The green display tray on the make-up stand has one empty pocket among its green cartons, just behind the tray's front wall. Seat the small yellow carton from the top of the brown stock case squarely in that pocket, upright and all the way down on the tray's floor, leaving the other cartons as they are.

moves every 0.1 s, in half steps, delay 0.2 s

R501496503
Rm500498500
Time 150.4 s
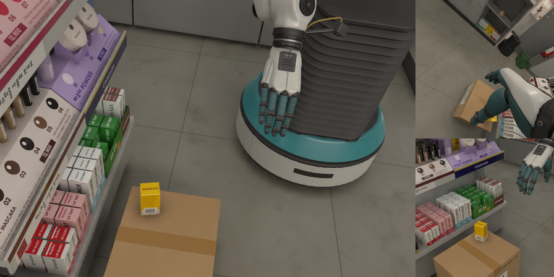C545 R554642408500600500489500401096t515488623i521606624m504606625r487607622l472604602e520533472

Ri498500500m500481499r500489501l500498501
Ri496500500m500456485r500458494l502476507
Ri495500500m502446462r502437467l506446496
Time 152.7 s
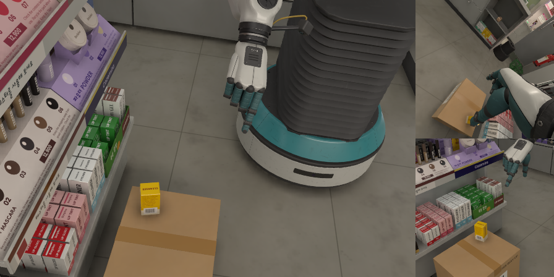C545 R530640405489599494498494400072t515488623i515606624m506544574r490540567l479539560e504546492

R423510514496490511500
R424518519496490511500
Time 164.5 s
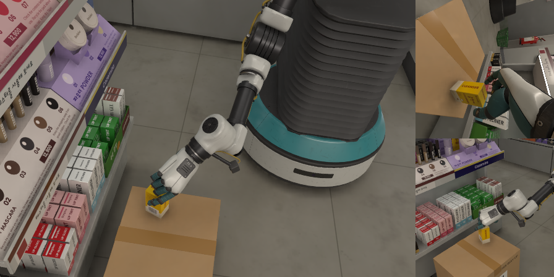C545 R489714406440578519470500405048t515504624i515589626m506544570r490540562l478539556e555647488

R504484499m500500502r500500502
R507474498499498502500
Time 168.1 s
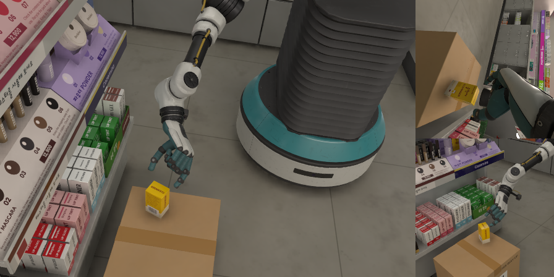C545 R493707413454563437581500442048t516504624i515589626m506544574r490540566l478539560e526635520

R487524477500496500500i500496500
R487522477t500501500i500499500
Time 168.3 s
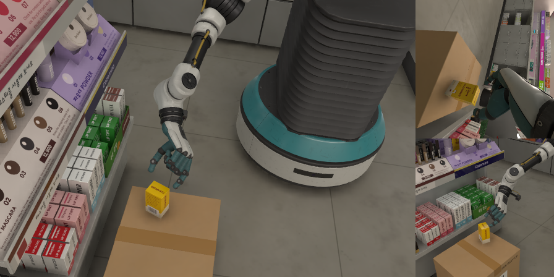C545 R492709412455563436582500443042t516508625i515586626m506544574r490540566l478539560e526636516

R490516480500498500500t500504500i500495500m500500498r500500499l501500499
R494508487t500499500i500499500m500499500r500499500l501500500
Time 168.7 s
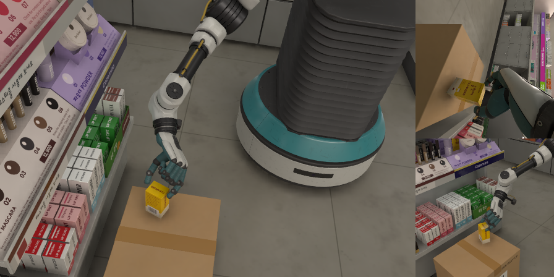C545 R490713408456563436583500444037t516511625i515583626m506544573r490540566l479539559e528636506

hold
Ri500503500
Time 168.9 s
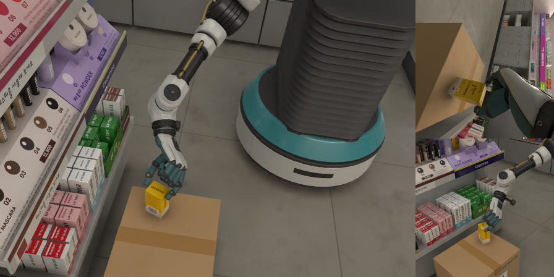C545 R490713407456563436583500444035t516512625i515581626m506544573r490540565l479539559e528636505

hold
R501496503t500503500i500496500
Ri500496500
Ri500496500
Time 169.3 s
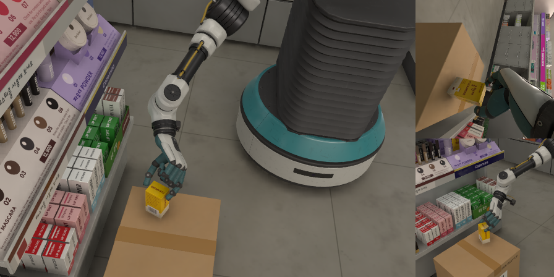C545 R490713407456563436583500444038t515510625i515583626m506544574r490540567l479539560e528636505

R502496501t500503500i500495500
Ri500495500
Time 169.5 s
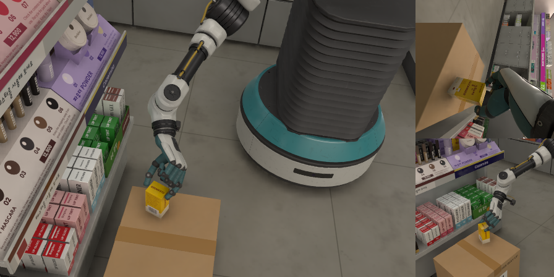C545 R490714407456563436583500444034t515513625i515580626m506544574r490540567l479539560e528636505

Rt500504500i500494500
Rt500502499i500497499r500500499
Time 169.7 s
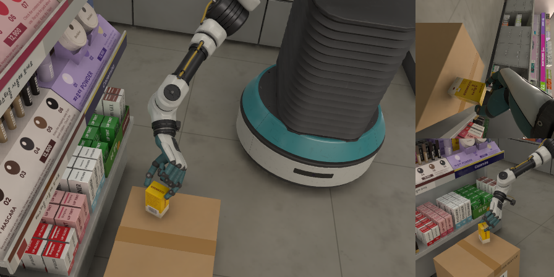C545 R490714407456563436583500444032t515514625i515578626m506544574r490540567l479539560e528636505

R501494503t501507499i501493499m500500498r500500498l500500498
R501484503t501511498i501489498m500500497r500500497l501500497
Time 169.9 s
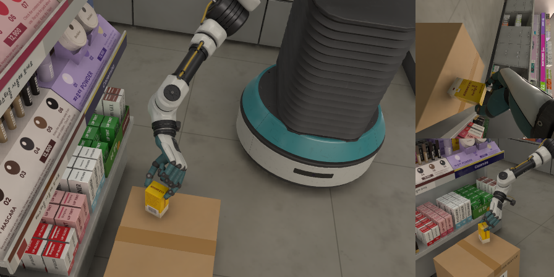C545 R490714407456563436583500444031t515514625i515576626m506544574r490540567l479539560e528636505

R501470503500502500500t501512498i501489498m500500497r500500497
R502456501502512501500t501513499i501487498m500500497r500500497l501501497
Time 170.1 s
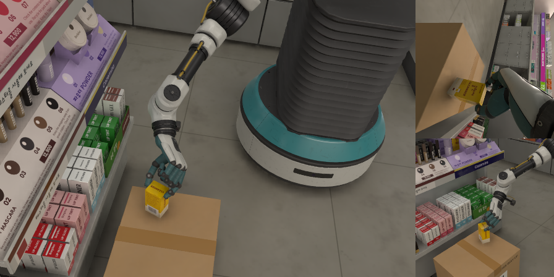C545 R490713408456563436583500444030t515515624i515576625m506544572r490540565l479539558e528636506

R502448501502522501500m500500497r500500497
R503442503499528502500m500500497r500500497l500500498
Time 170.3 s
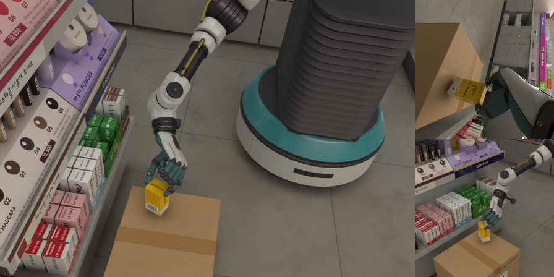C545 R489711408456563437582500443029t515515624i515575625m506544571r490540563l479539557e527636507

R501446511497528501500t500512498m500500497r500500497l500500498
R499448516497528501500
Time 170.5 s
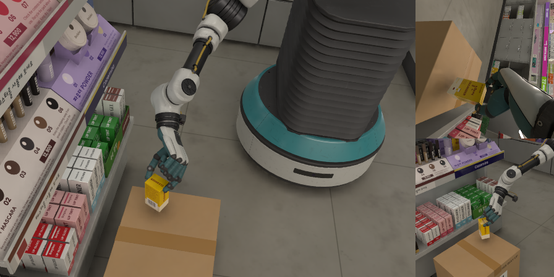C545 R489706408450564441577501436029t515515625i515575625m506544569r490540561l479540555e528637512

R494456525498528499500m500500497r500501497l500501498
R488464534500528500500
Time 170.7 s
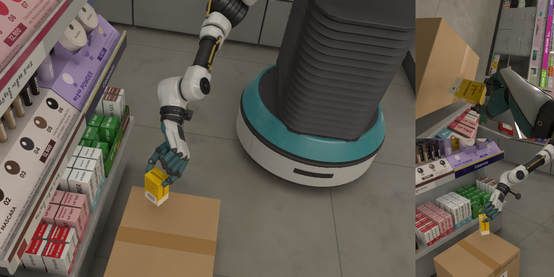C545 R489700410443563447569501428029t515515624i515575625m506544567r490540559l479540554e530638520

R486472542499530502500m500500497l500501498
R485478545499530502500
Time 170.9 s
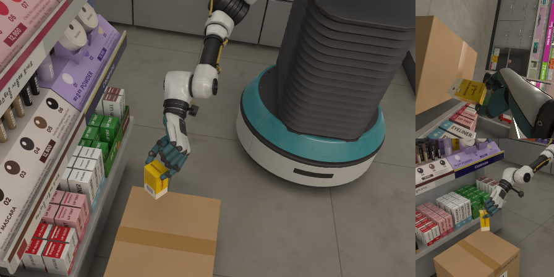C545 R488697413439564452562501421029t515515624i515575625m506544565r490541558l478541553e531638524

R484486547499530502500m500501498r500501499l500501499
R481488549499530502500
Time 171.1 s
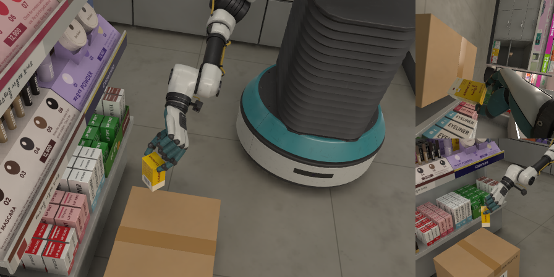C545 R486695418434563459553501415029t515515624i515575625m506544564r490541557l478541552e532639528

R481490551499532502500
R481488551497532501500r499501499
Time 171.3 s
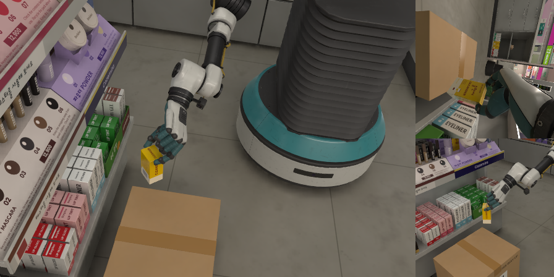C545 R484694423430563466545501411029t515515624i515575625m506545563r490542557l478542551e532638531

R474488552497534501500
R469488555499538502500
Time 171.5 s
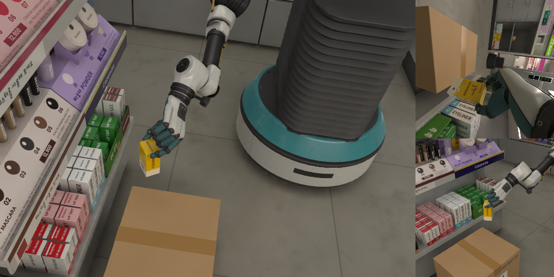C545 R482693428427563474534501406029t515515624i515575625m506545562r490542556l478542551e531636535

R463488553499538502500
R457490551500538500500
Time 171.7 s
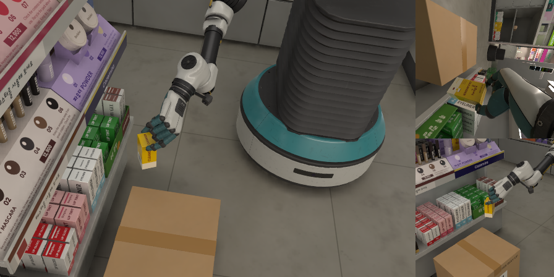C545 R479692434424563483522501403029t515515624i515575625m506545562r490542556l478542551e530634537

R453492545500538500500
R450492542500538500500
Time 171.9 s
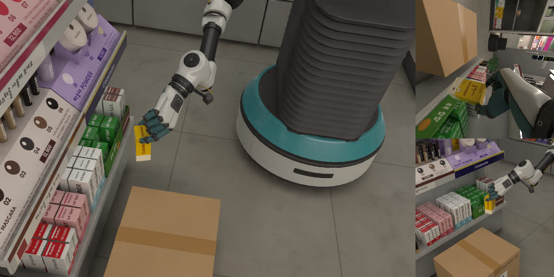C545 R474692440422563493509501400029t515515624i515575625m506545562r490542556l478542551e528633539

R445492536499538502500
R443492531499534502500
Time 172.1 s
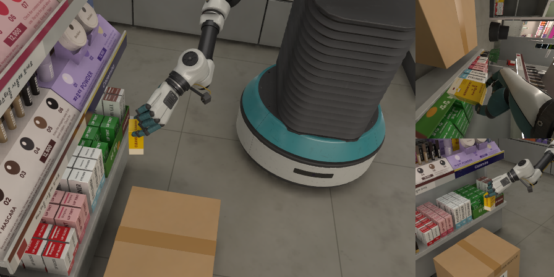C545 R469692444422563503496501400029t515515624i515575625m506545562r490542556l478542551e527632539

R449494525500522500500
R460494518
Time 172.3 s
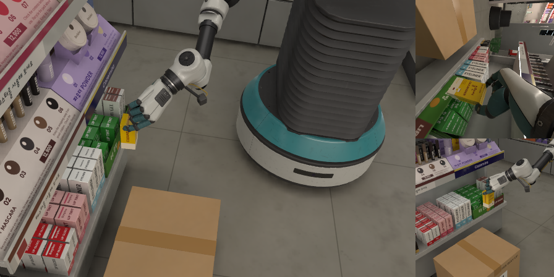C545 R464691448423562513484501401029t515515624i515575625m506545562r490542556l478542551e526632537

R477494511
R494496506501500503500
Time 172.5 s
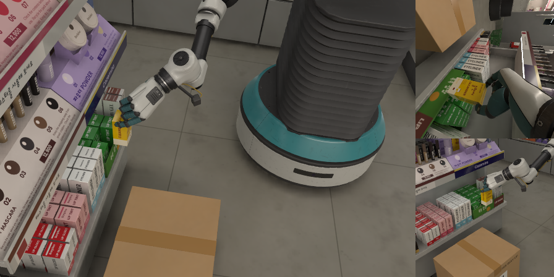C545 R460691450424563516480501402029t515515624i515575625m506545562r490542556l478542551e526631537

hold
hold
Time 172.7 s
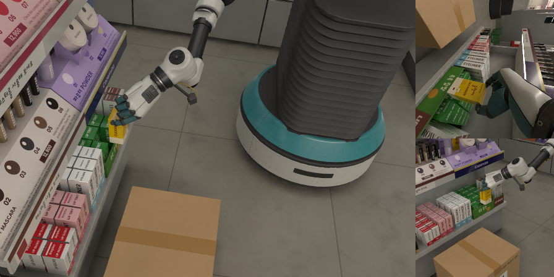C545 R458691451424562516480501402029t515515624i515575625m506545562r490542556l478542551e524630537

hold
R493498502498498499500
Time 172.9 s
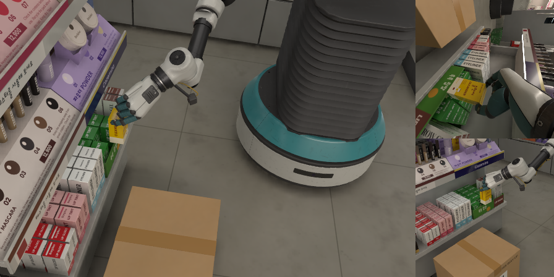C545 R458691451423562516480501402029t515515624i515575625m506545562r490542556l478542551e524630537

R484502503499494497500
R472504507499492497500
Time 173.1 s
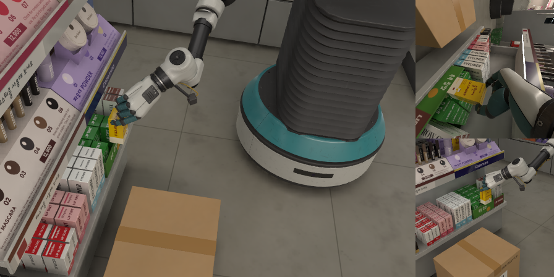C545 R458691451423562516480501402029t515515624i515575625m506545562r490542556l478542551e524630537

R466506507
R462506506500496500500
